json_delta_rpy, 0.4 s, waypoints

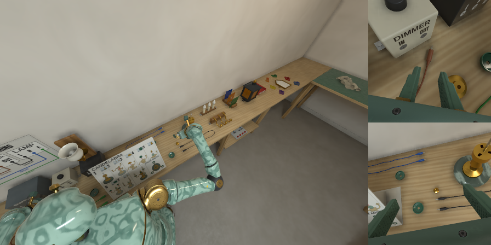R 336 -555 306, 64 1 -77, 1 -100 -1, 110. L 488 318 83, 40 -43 -81, -74 -68 0, 31. Base. Camera -97 -286 1048, 52 -35 -78, -56 -83 -1

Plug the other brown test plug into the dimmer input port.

{"right": {"position": {"x": 0.5, "y": 0.0, "z": -0.3}}, "left": {"position": {"x": 36.4, "y": -39.0, "z": -68.4}, "rotation": {"roll": 0.1, "pitch": 0.1, "yaw": -3.2}}, "base": {"forward": 0.2, "left": 0.0, "turn_left": 0.0}}
